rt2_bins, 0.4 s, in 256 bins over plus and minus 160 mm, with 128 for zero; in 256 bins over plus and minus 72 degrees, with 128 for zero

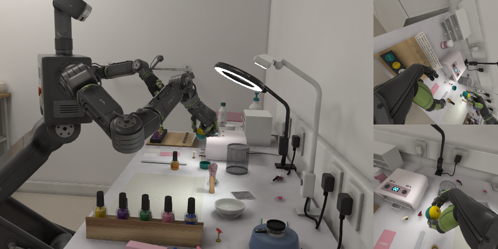R 467 -296 142, 10 49 -86, 85 -49 -18, 34, tips 15 21 124, 24 69 126, 6 70 125, -10 43 56, -22 41 51. L 472 97 228, -7 -98 -21, -65 -11 75, 61, tips 15 -9 124, 24 -84 126, 7 -84 126, -10 -40 66, -21 -40 59. Base. Camera -149 -1512 455, 40 89 -21, 91 -41 3

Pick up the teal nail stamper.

0 136 189 147 146 114 143 204 128 128 128 128 128 128 128 128 128 128 128 128 128 128 128 132 115 137 111 148 120 94 128 128 128 128 128 128 128 128 128 128 128 128 128 128 128 128 128 128
